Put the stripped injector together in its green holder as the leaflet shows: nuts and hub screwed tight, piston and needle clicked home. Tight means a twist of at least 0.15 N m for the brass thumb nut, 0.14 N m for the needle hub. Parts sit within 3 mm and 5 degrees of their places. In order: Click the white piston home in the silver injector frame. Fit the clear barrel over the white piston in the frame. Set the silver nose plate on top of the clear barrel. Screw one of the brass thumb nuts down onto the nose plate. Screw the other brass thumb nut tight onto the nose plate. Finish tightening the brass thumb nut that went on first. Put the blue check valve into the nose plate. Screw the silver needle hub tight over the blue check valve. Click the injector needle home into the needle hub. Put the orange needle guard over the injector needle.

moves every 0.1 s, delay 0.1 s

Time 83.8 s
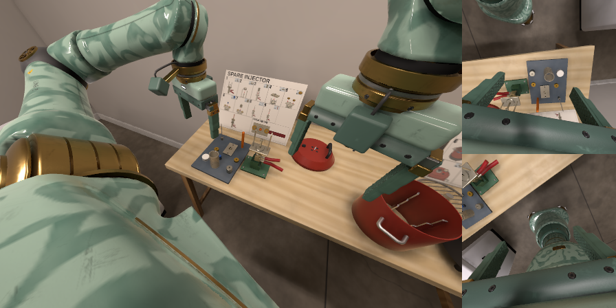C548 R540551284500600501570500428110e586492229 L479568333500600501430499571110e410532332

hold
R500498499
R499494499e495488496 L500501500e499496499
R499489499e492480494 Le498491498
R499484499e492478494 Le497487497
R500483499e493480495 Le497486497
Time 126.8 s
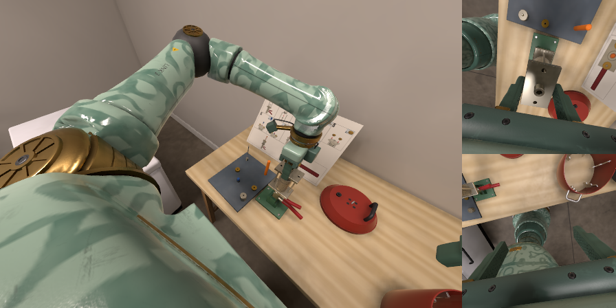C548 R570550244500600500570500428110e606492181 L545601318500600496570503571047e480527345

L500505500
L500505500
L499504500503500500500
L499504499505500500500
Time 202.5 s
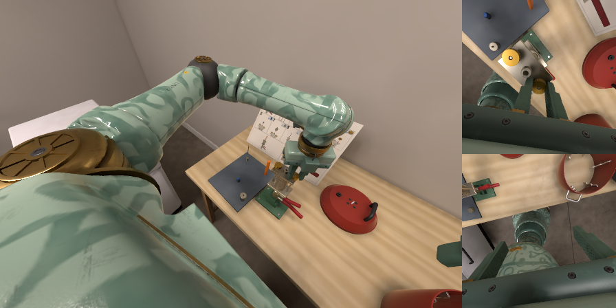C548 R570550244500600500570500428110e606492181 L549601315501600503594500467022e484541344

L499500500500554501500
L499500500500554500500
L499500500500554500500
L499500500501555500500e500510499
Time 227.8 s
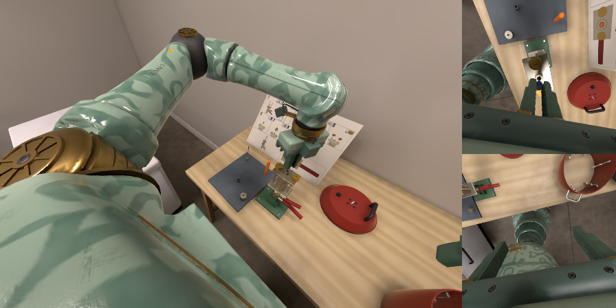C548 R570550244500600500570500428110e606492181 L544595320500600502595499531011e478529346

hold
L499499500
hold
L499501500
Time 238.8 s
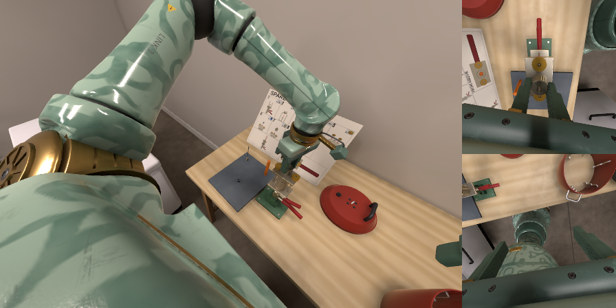C548 R570550244500600500570500428110e606492181 L543597320499600502413500450026e484506337

hold
hold
L500500500500522500506
L500500500500544500500
L499500500500553500500
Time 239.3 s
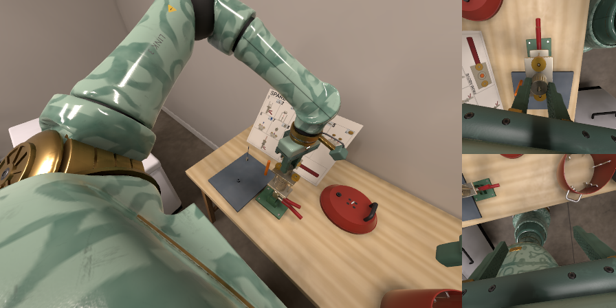C548 R570550244500600500570500428110e606493181 L543597320499600502405500469026e483510339

L499500500500554500500
L499500500500554501500
L499500500500554501500
L499500500500554501500
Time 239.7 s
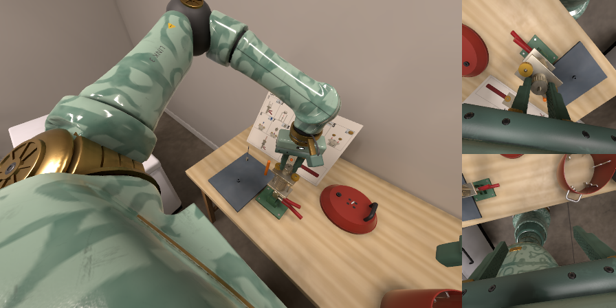C548 R570550244500600500570500428110e606492181 L543598320500600502411499546026e481517342

L499500500500554501500
L499500500500554501500
L499500500500554500500
L499500499500554500500
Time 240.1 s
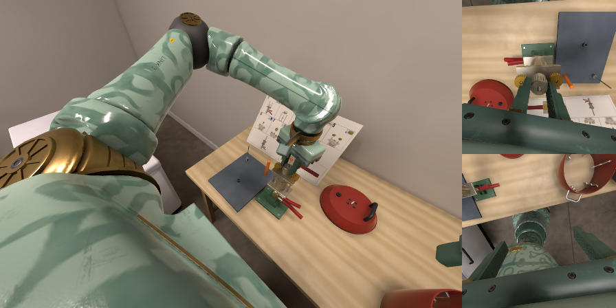C548 R570550244500600500570500428110e606492181 L543598320500600502470498595026e479524345

L499500499500554500500
L499500499500554501500
L499500500500554501500
L499500500499554500500
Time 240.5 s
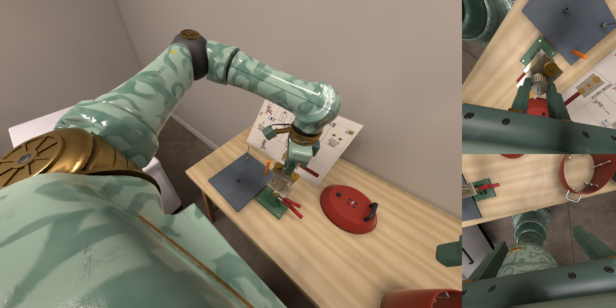C548 R570550244500600500570500428110e606492181 L543598320499600503547498588026e479530346

L499500500499554500500
L499500500500554500500
L499500500500554500500
L499500500500554500500
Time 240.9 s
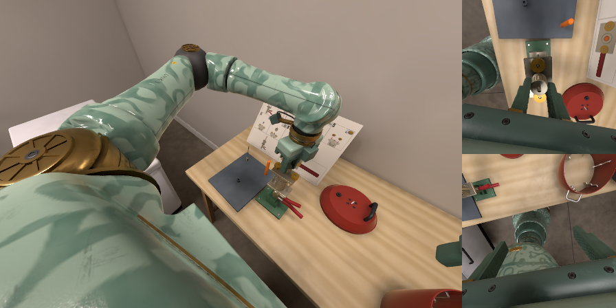C548 R570550244500600500570500428110e606492181 L543598320500600502596499529026e478537346

L499500500500554501500
L499500500500554501500
L499500500500554500500
L498500501500554500500
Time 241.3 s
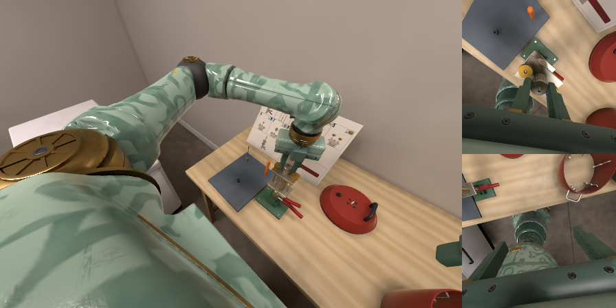C548 R570550244500600500570500428110e606492181 L543598320499600502588502453026e477543346

L499500501500555500500
L499500500500554500500
L499500500500554500500
L499500500500554500500
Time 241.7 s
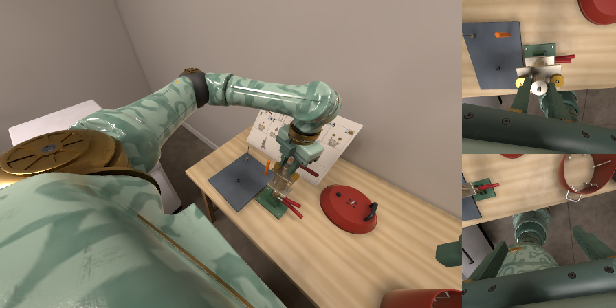C548 R570550244500600500570500428110e606492181 L543598320500600502528502404026e477549346

L499500501500554500500
L500500500500554500500
L500500500500554500500
L499500500499554500500
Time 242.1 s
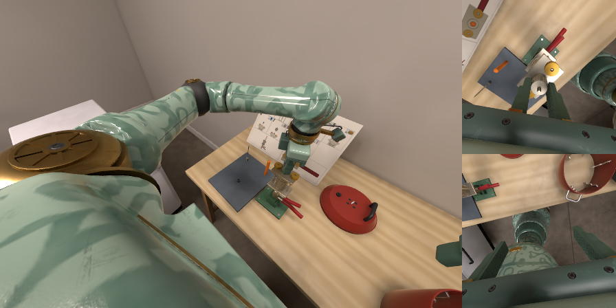C548 R570550244500600500570500428110e606493181 L543598320500600503452502413026e477555345

L499501500499551500500
L499501500500533500500
hold
L499500500500502501500
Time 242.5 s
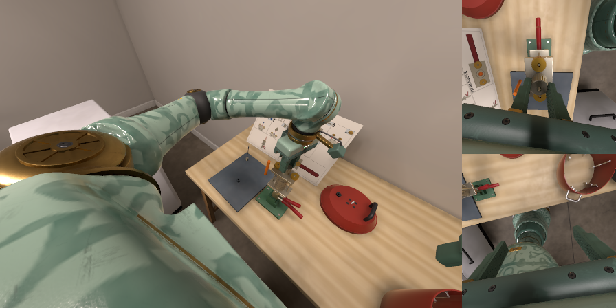C548 R570550244500600500570500428110e606493181 L543598321500600502411501454026e477559344

hold
hold
L499501500500499501511
hold
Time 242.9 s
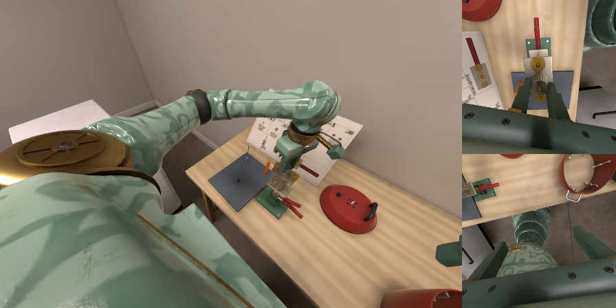C548 R570550244500600500570500428110e606493181 L543598320500600502411501454026e478559344

hold
L500499499500500500500
L500499499500496500500
L500499499500476500500
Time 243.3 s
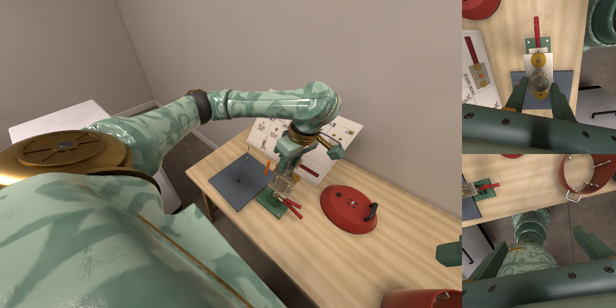C548 R570550244500600500570500428110e606492181 L543598320499600502412500453037e478558344

L500499500500454500500
L500499500500443500500
L500499500500442500500
L500500499500441500500
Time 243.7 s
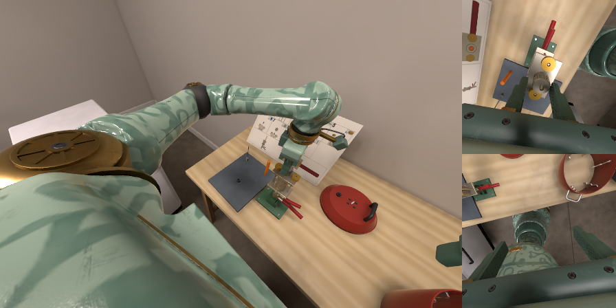C548 R570550244500600500570500428110e606492181 L543598320499600502458501409037e477552345

L500500499501441501500
L500499500501441501500
L500499500500441500500
L499499499500441500500
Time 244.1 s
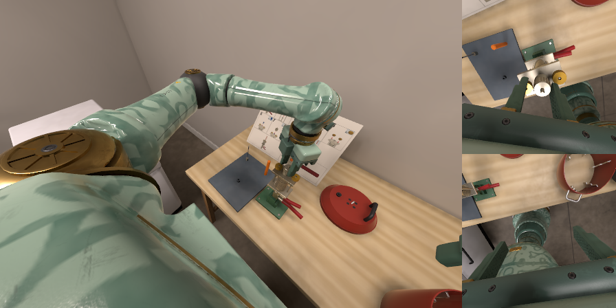C548 R570550244500600500570500428110e606492181 L543598321499600502542503409037e477544346

L499499499500441500500
L500499499500441500500
L500500500500441500500
L500500500500441501500e503488499
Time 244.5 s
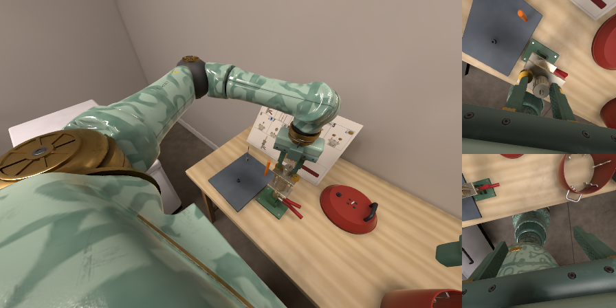C548 R570550244500600500570500428110e606492181 L543598320500600502596501474037e477538346

L500499499500441501500
L500499499501441500500
L500499499501441500500
L500500500500441500500
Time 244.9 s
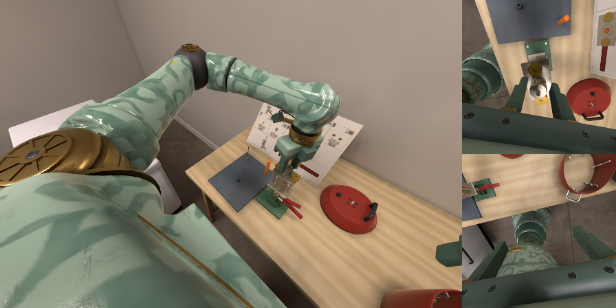C548 R570550244500600500570500428110e606493181 L543598320499600502583499556037e478532346

L500500500500441500500
L499499500500441500500
L499499499500441500500
L500499499500440500500
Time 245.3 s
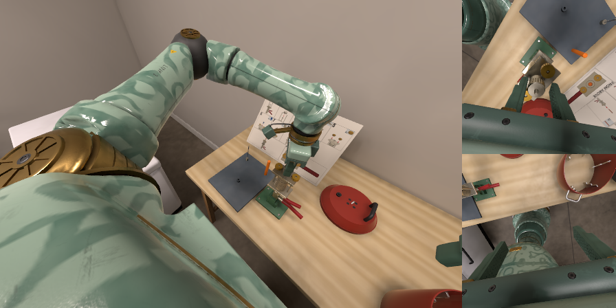C548 R570550244500600500570500428110e606492181 L543598321500600502511498599037e479525345

L500500499500441500500
L500500500500441500500
L500500500500441500500
L500499500500440500500
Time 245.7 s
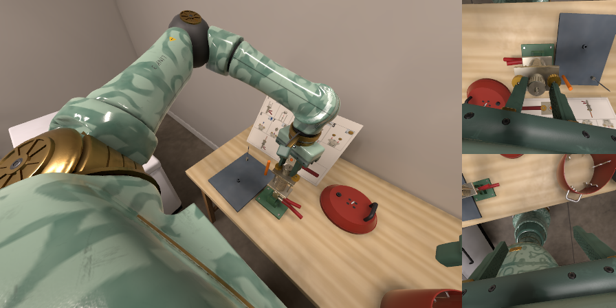C548 R570550244500600500570500428110e606492181 L543598321499600502432498573037e481518343

L500499499500440500500
L500500499500441500500
L500500499500441500500
L500499499500441500500
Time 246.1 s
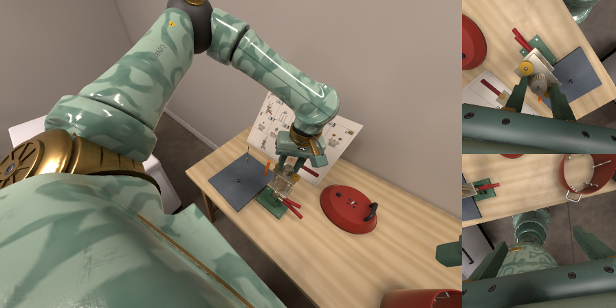C548 R570550244500600500570500428110e606492181 L543598321499600502400499495037e483510339

L500499500501445500500
L500500500501465500500
L500500500500487500500
hold
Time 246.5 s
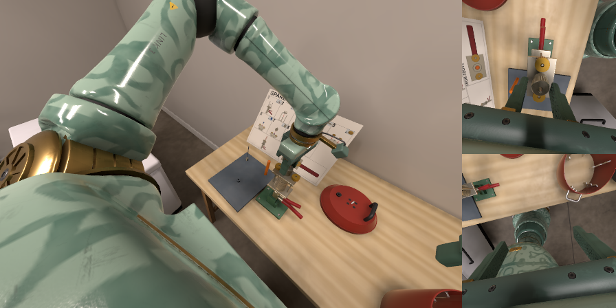C548 R570550244500600500570500428110e606492181 L543598321499600502423501437037e485505336

L499499500500500500500
hold
hold
L500499498
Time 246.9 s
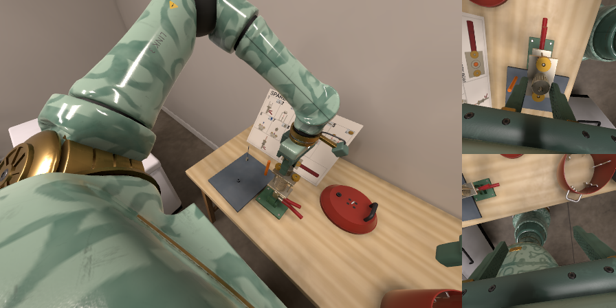C548 R570550244500600500570500428110e606493181 L543598321499600502423501436037e485505336

L499499497500500500486
L499499497
hold
hold
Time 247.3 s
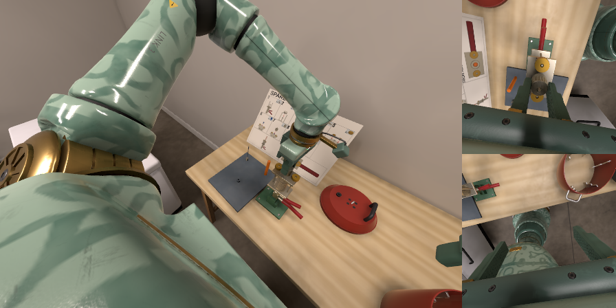C548 R570550244500600500570500428110e606493181 L543598320499600502423501436026e486505336

L500499500500504500496
L500499500500523500500
L500499500499543500500
L499499500499553500500
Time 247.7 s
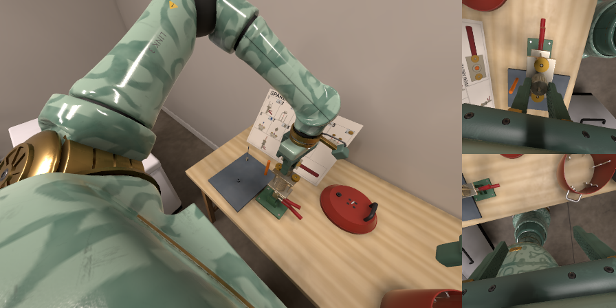C548 R570550244500600500570500428110e605493181 L543598320499600503411500455026e484508338

L499499500500555500500
L499499499500555500500
L499499499500555500500
L499499500500556501500
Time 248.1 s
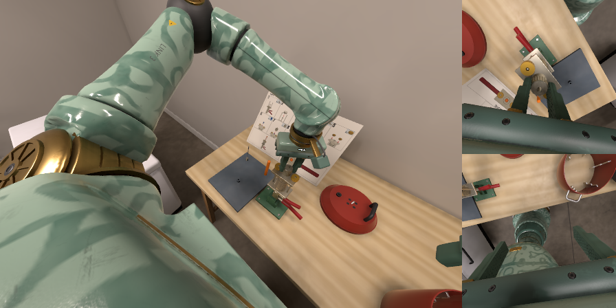C548 R570550244500600500570500428110e606492181 L543598320500600502405499532026e481516342

L499499500499556501500
L499499500499555500500
L499499499500555500500
L499499499500555500500
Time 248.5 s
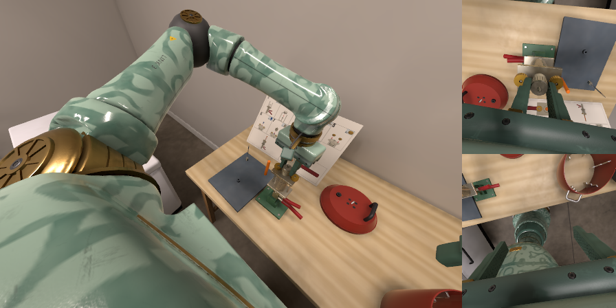C548 R570550244500600500570500428110e605492181 L543598320499600502458498591026e480523344

L499499500500556500500
L499499500500555500500
L499499500500555500500
L500499500500556500500
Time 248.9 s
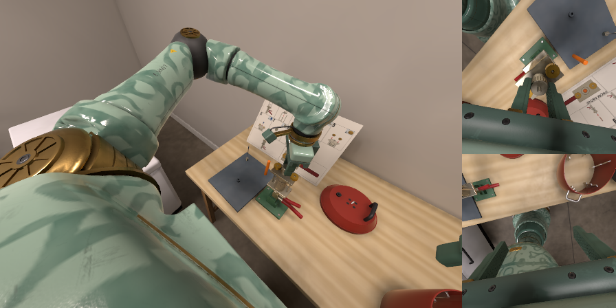C548 R570550244500600500570500428110e606492181 L543598320499600502537498593026e478530346

L500499500500556500500
L499499500499555500500
L499499499499555500500
L499500499500556500500
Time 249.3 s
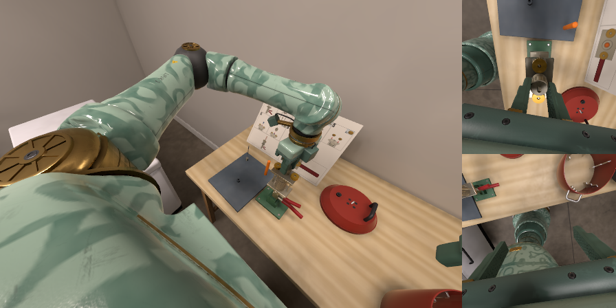C548 R570550244500600500570500428110e605492181 L543598320500600502593500537026e478536346

L499500500500555500500
L499500500500556500500
L499500500500555500500
L499500500500555500500
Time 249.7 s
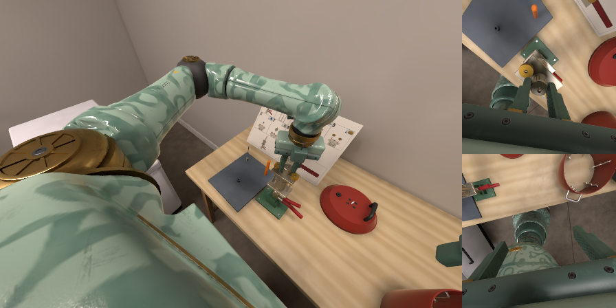C548 R570550244500600500570500428110e606493181 L543598320500600502591501458026e477542346

L499500500500556500500
L499500500500556500500
L500500499500556500500
L500500499500555500500
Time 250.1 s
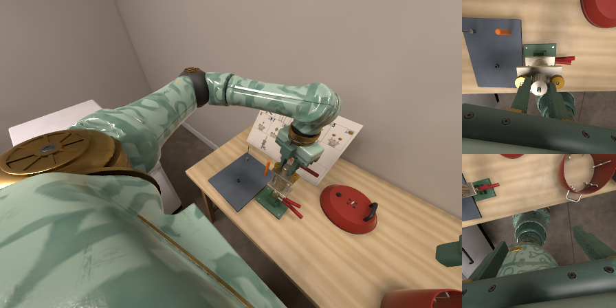C548 R570550244500600500570500428110e606493181 L543598320499600502533502405026e477548346

L500500500499555500500
L499500500499555500500
L499500500499556499500
L499500500500556499500
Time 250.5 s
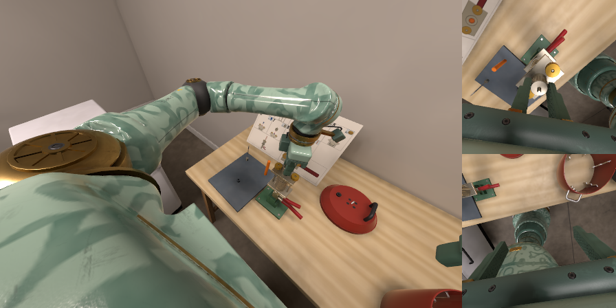C548 R570550244500600500570500428110e606493181 L543598320499600502454502411026e477555345

L499500500500551500500
L499500500500533500500
hold
hold
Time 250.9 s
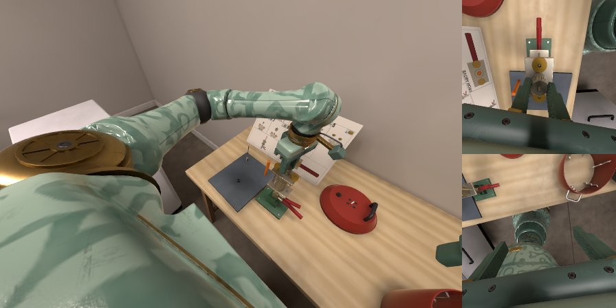C548 R570550244500600500570500428110e606493181 L543598320500600502412501453026e478559344

hold
L499500499500500501511
hold
hold
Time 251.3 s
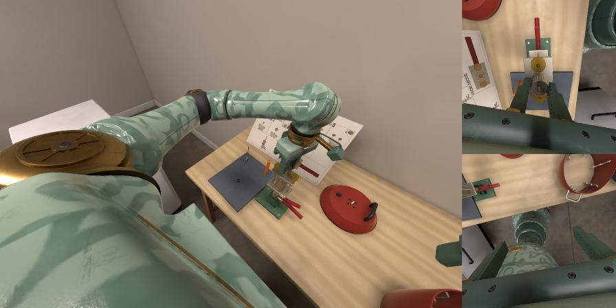C548 R570550244500600500570500428110e606492181 L543598320499600502412500453037e478558344

hold
L500499500500488500500
L500499500500466500500
L500500500500449500500
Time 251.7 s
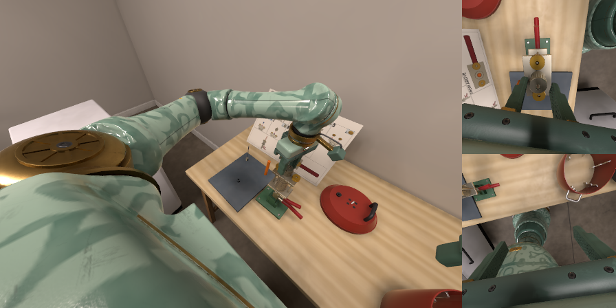C548 R570550244500600500570500428110e606492181 L543598320499600502419501442037e478556344

L500499499500444500500
L500499499500444500500
L500499500500444500500
L500500500500443500500
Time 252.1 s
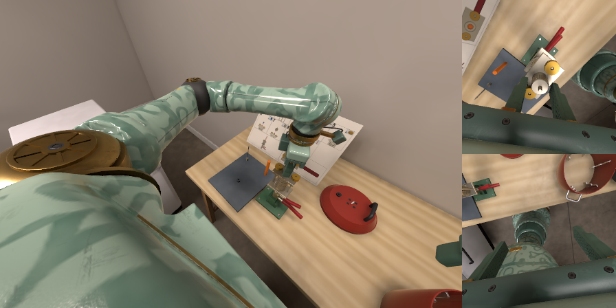C548 R570550244500600500570500428110e606493181 L543598320499600502486502401037e477549346

L500499500501444501500
L500499499500444501500
L500499499500444500500e500489501
L499500499500444500500
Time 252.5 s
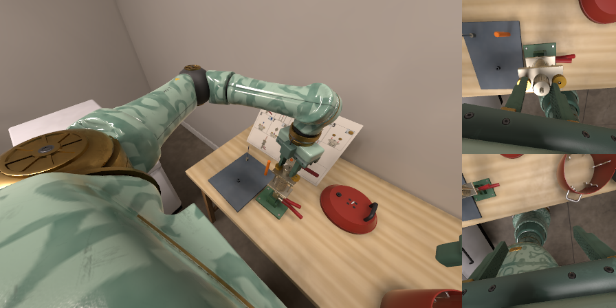C548 R570550244500600500570500428110e606493181 L543598320499600502563502423037e477543346

L499500499501444500500
L500499500501443500500
L500499499500444500500
L500499500500444500500
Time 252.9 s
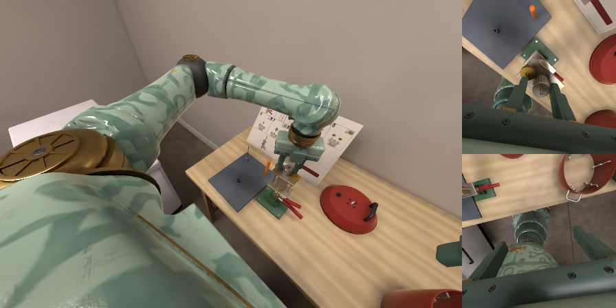C548 R570550244500600500570500428110e606492181 L543598320500600502600501494037e478537346

L500499500500444501500
L500499500500443500500
L500500499500443500500
L500500499500444500500
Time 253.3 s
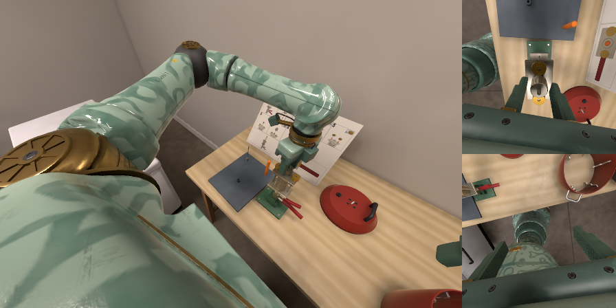C548 R570550244500600500570500428110e606492181 L543598320500600502572499569037e478531346

L500499500500444500500
L499499500500444500500
L499499499500444500500
L500500499500444500500
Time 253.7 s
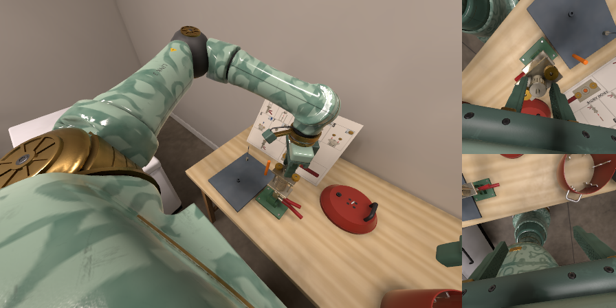C548 R570550244500600500570500428110e606492181 L543598320500600502498498600037e479524344

L500500500500444500500
L500500500500444500500
L500499499500444500500
L500499499500456500500
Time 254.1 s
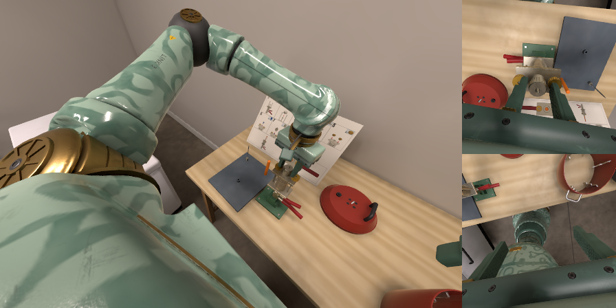C548 R570550244500600500570500428110e606492181 L543599320500600502426498567037e481517342

L500499500500478500500
L500500500500494500500
hold
hold
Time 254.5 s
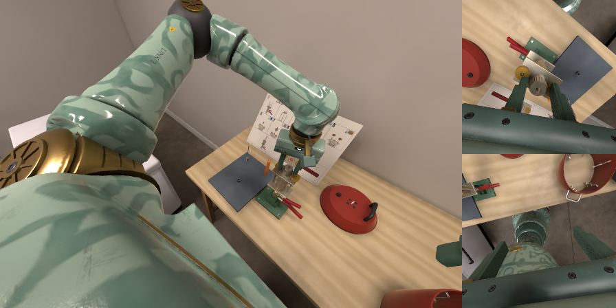C548 R570550244500600500570500428110e606492181 L543598320499600502409499541037e482516342

L500499499
L501499499500500500485
L501499500
hold
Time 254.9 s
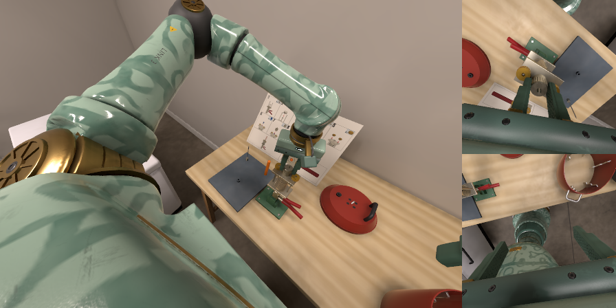C548 R570550244500600500570500428110e606492181 L544598320499600502409498542026e482516341

hold
L500499500500504500500
L500499500500523500500
L500499500500544500500
